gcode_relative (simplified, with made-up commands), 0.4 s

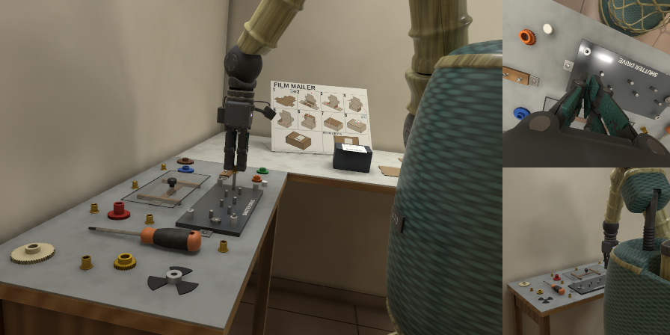R 506 -270 79, 0 0 -100, 3 100 0, 5. Base. Camera 405 589 293, 7 -97 -25, -99 -9 9

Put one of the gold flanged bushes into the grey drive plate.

G91 G1 X0.1 Y-0.1 Z-9.5 A0.0 B0.0 C0.0 S0.0
